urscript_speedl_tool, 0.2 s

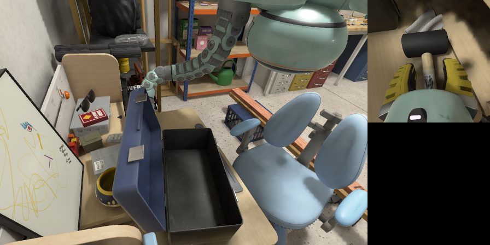R -148 606 725, 1 71 -70, -99 -8 -10, 52. Camera 649, 4 63 78, 100 -6 0

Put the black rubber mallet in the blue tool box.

speedl(in_tool([-0.043, -0.007, 0.086, 0.00, 0.00, 0.00]), a=5)
rq_move(128)
